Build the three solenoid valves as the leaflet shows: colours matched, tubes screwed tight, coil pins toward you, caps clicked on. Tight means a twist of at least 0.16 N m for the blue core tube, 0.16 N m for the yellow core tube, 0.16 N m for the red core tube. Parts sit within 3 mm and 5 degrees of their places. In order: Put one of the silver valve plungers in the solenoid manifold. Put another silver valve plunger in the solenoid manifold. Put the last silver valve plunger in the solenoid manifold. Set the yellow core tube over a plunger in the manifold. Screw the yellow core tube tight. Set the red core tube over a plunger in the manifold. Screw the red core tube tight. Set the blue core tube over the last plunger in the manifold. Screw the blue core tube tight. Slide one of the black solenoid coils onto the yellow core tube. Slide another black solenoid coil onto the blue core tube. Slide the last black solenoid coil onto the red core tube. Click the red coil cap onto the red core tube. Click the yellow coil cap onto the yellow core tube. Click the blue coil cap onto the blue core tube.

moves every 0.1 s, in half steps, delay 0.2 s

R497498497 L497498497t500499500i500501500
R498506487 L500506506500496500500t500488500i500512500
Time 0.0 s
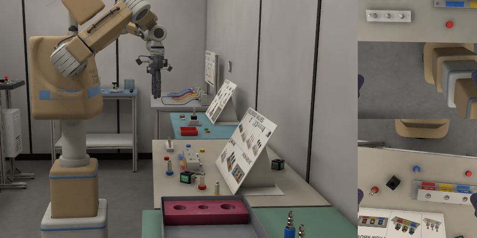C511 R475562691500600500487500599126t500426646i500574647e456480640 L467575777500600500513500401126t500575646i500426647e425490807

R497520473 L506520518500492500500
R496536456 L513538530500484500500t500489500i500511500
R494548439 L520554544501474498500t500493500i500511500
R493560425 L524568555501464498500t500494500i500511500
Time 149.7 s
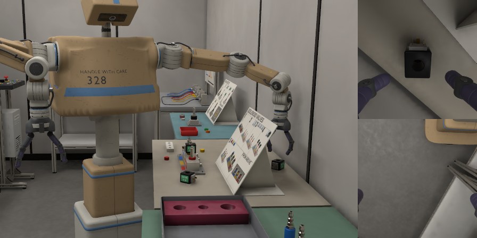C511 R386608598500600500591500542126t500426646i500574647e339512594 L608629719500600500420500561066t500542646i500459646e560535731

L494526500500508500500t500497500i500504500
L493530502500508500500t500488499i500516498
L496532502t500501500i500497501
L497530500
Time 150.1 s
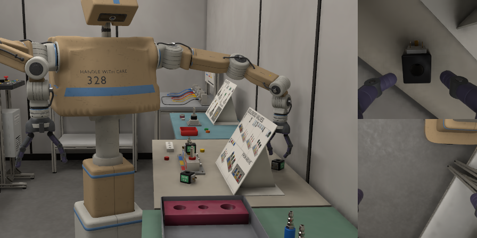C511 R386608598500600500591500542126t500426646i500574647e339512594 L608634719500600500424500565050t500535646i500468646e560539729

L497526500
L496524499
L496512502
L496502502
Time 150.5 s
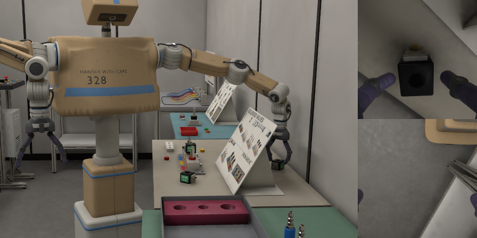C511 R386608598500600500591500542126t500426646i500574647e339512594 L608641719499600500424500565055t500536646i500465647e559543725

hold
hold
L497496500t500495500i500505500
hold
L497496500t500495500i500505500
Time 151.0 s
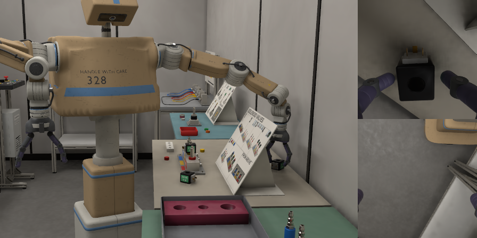C511 R385608598500600500591500542126t500426646i500574647e339512594 L608642719500600500424500565055t500536646i500465647e559544725

Lt500495500i500505500
Lt500495500i500506500
Lt500495500i500506500
Lt500495500i500501499
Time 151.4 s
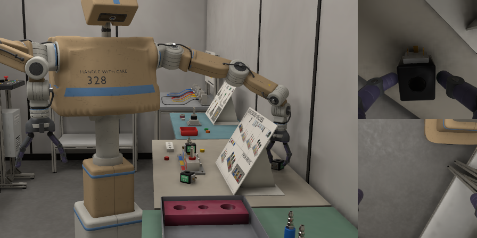C511 R386608598500600500591500542126t500426646i500574647e339512594 L608642719500600500424500565042t500530646i500471647e559544725

L496492502t500496499i500508498
L496476502500492500500t500488496i500520493
L497458503500486500500t500481493i500532488
L494446513500486500500t500479492i500533487
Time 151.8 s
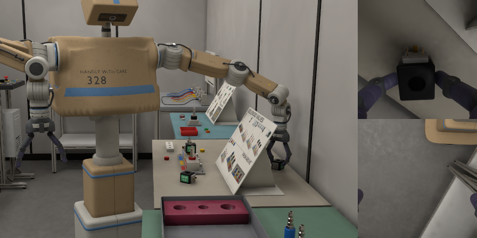C511 R386608598500600500591500542126t500426646i500574647e339512594 L608640719500600500423500564037t500527646i500473647e559543726

L491442529500490500500t500478492
L487446555500494500500
L484454576500494500500
L480460596500488500500
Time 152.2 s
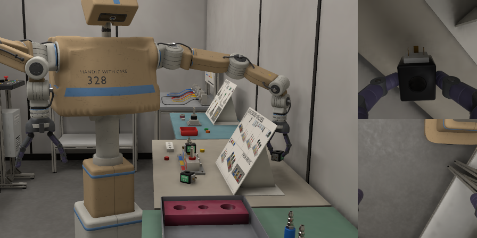C511 R385608598500600500591500542126t500426646i500574647e339512594 L607630725500600500418500558036t500526646i500474646e559535736

L475462608499486502500
L468464613
L461468609500504500500e466476579
L449472604500526500500
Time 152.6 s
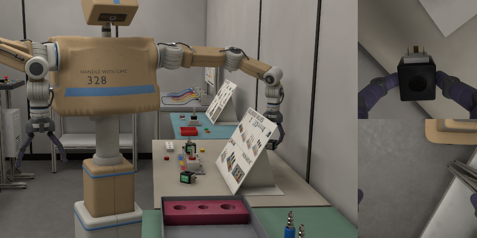C511 R386608598500600500591500542126t500426646i500574647e339512594 L603623746500600500414500552035t500526646i500474646e554527753

L440480596500548500500
L442484585500564500500
L448488569500572500500
L458492551502572501500
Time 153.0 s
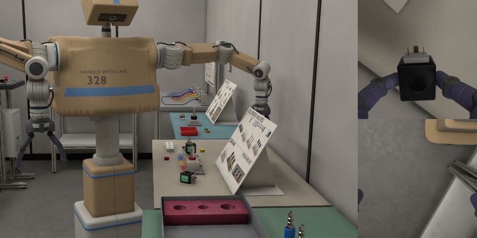C511 R385608598500600500591500542126t500426646i500574647e339512594 L592619766501600500433500574035t500526646i500474646e544522769

L468496536502568501500
L481498518500544500500
L492496506
L496496502500502500500
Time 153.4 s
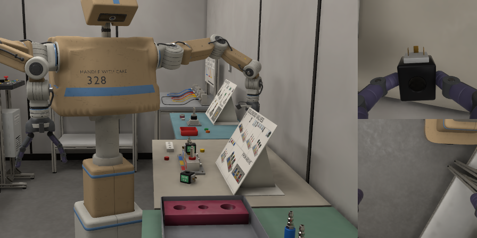C511 R386608598500600500591500542126t500426646i500574647e339512594 L585619774500600500472500596035t500526646i500474646e539517773

hold
hold
B499499506
B498496517
B495493530
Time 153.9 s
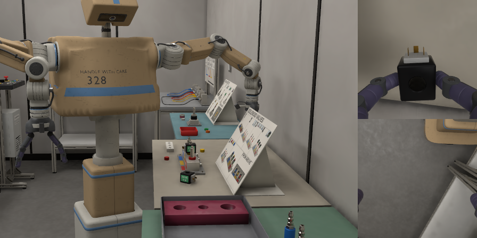C511 R386608598500600500591500542126t500426646i500574647e339512594 L585619774500600500473500596035t500526646i500474646e539517774

B493491542
B492489553
B491487562
B489485571
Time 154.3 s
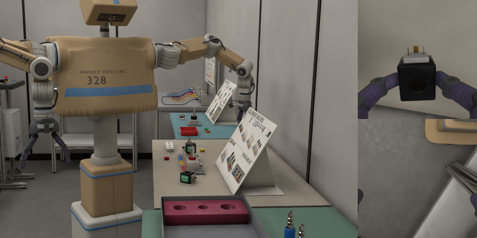C511 R391608595500600500586500551126t500426646i500574647e347512586 L573619790500600500464500593035t500526646i500474646e525517787

B489484575
B488483579
B488483581
B488484578
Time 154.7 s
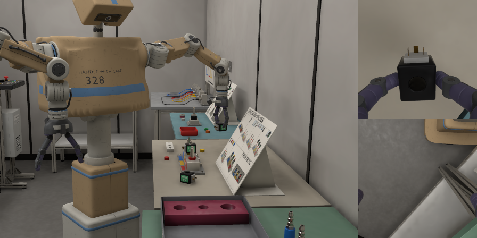C511 R406608592500600500574500567126t500426646i500574647e365512573 L543619820500600500445500584035t500526646i500474646e495517808

B489484576
B489485571
L498494499 B490487562
B492489553
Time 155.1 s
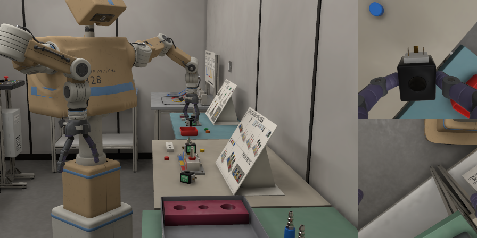C511 R421608592500600500557500582126t500426646i500574647e385512565 L504619845500600500428500569035t500526646i500474646e461517823

B494491543
B495493532
B497496518
hold
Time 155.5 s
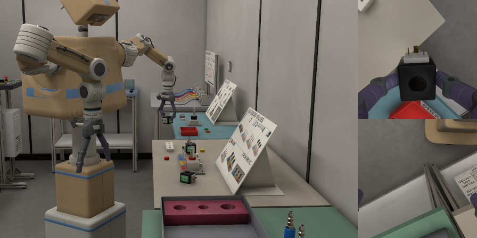C511 R431608594500600500544500590126t500426646i500574647e398512562 L476619856500600500418500558035t500526646i500474646e439517827

hold
hold
hold
hold
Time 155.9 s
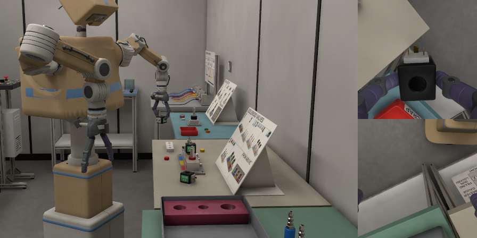C511 R433608594500600500543500590126t500426646i500574647e399512562 L473619858500600500417500556035t500526646i500474646e438517828

hold
hold
hold
L503488481500502500500
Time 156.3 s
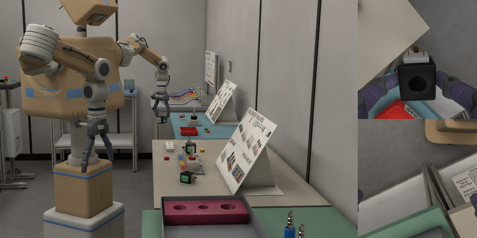C511 R432608594500600500543500590126t500426646i500574647e399512562 L472619857500600500417500556035t500526646i500474646e437517828

L510480458500506500500
L517476438500512500500
L523474422500516500500
L529472403500522500500
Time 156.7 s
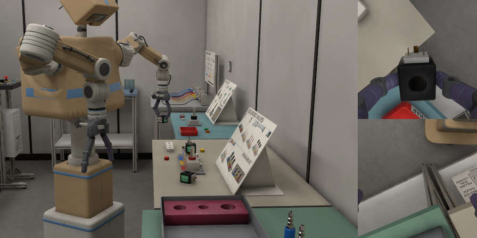C511 R432608594500600500543500590126t500426646i500574647e399512562 L475616850500600500420500560035t500526646i500474646e436514827

L532470390498526499500
L533472386497528500500
L536474383497528500500
L535482387499528502500
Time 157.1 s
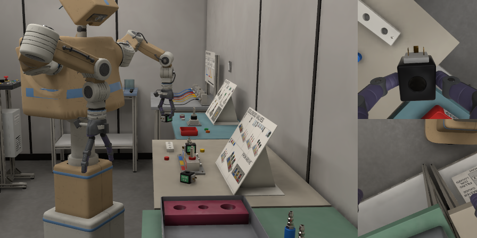C511 R432608594500600500543500590126t500426646i500574647e399512562 L482611829500600501432500573035t500526646i500474646e436512827

L532494393500528500500
L532512393498528499500
L532528393497528500500
L532532390497528500500
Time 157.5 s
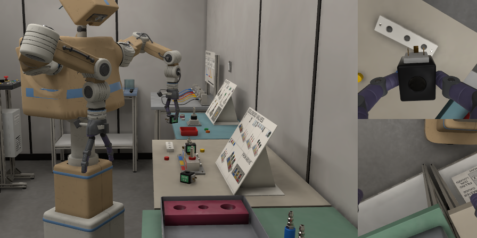C511 R433608594500600500543500590126t500426646i500574647e399512562 L490610806500600501448499585035t500526646i500474646e447516826

L534526391497528500500
L532510393498528499500
L530496399500528500500
L522484423500522500500
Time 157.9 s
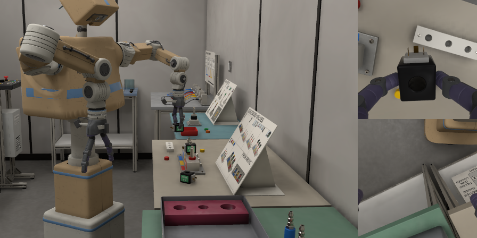C511 R433608594500600500543500590126t500426646i500574647e399512562 L498616784500600500467500594035t500526646i500474646e466527820

Re502498501 L513478445500516500500e546508468
Re502496501 L509474460498512499500e536488473
L510472464498512499500e535480475
Re503498503 L512478452500514500500e544480462
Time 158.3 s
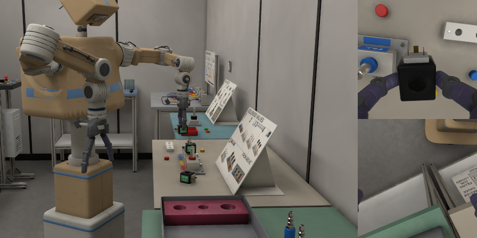C511 R432608594500600500543500590126t500426646i500574647e399512562 L502613770500600500479500598035t500526646i500474646e476530813

L519482429500516500500e561476445
Re498508499 L524484420500514500500e563472430
L522482423500512500500e555468431
L516490445e539474443
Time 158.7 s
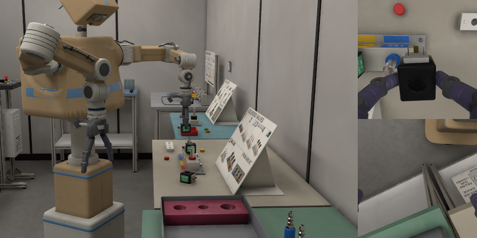C511 R433608594500600500543500590126t500426646i500574647e399511562 L507610758500600500490500599035t500526646i500474646e487525803

L506506468e523482464
L502516486e514492475
hold
hold
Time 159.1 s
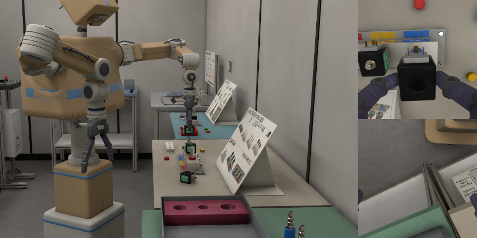C511 R432608594500600500543500590126t500426646i500574647e399512562 L509611749500600500492500600035t500526646i500474646e493521795

hold
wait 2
L496496502
L497496503
hold
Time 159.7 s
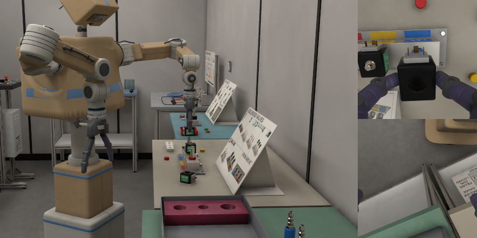C511 R432608594500600500543500590126t500426646i500574647e399512562 L510611749500600500492500600035t500526646i500474646e492521795

hold
hold
L497504500502500501500
L497512500503502505500
L497524500
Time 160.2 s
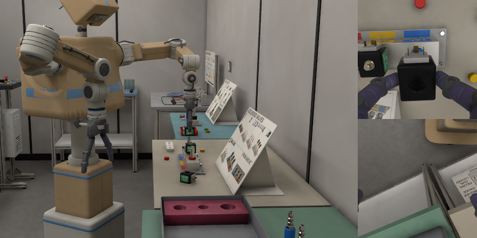C511 R432608594500600500543500590126t500426646i500574647e399512562 L510611750500600500492500600035t500526646i500474646e493521795

L497532500
L497540500
L497544500
L497542500
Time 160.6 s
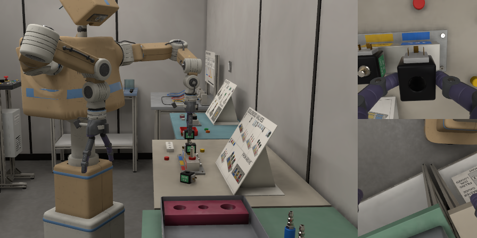C511 R433608594500600500543500590126t500426646i500574647e399512562 L510618750497600501493498600035t500526646i500474646e494524793

L497534500
L497518500
L497504500
hold
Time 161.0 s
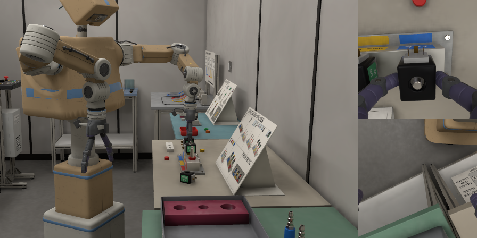C511 R432608594500600500543500590126t500426646i500574647e399512562 L509627750497600501493498600035t500526646i500474646e495528791

hold
L497500500t500488497i500516496
Lt500499500i500501500
Lt500502500i500498500
L497496500t500504500i500496500
L497480500t500510500i500490500
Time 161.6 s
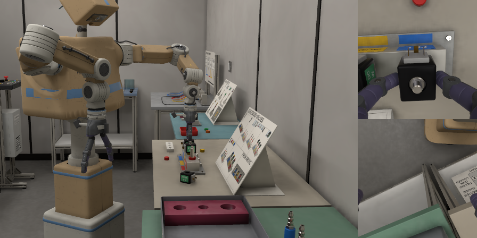C511 R432608594500600500543500590126t500426646i500574647e399512562 L509627750497600501493499600039t500528646i500472647e495528791

L497458500t500515500i500486500
L497442497t500510500i500489500
L497438492500504500500i500494500e500466497
L497448476500510500500
